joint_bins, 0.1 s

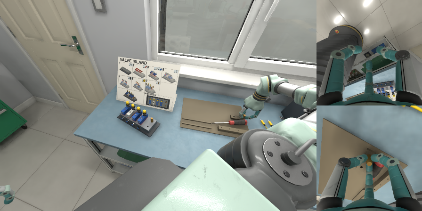R joints 99 107 -122 69 -106 79 -11, 145 -759 815, 0 0 -100, -63 78 0, 11, tips 0 -13 146, 11 6 146, -12 7 146. L joints 86 62 -83 125 -128 116 56, 391 289 960, -1 1 -100, 86 51 0, 41, tips 0 28 146, 25 -14 147, -25 -15 147. Torso joints 363. Base. Head -38 46. Camera 87 -51 1399, 55 -43 -72, -61 -79 0

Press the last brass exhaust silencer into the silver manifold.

122 130 140 132 123 135 128 0 128 128 128 128 128 128 128 128 128 128 128 128 128 128 128 128 75 128 128 128 128 128 128 128 128 128 128 128 128 128 128 128
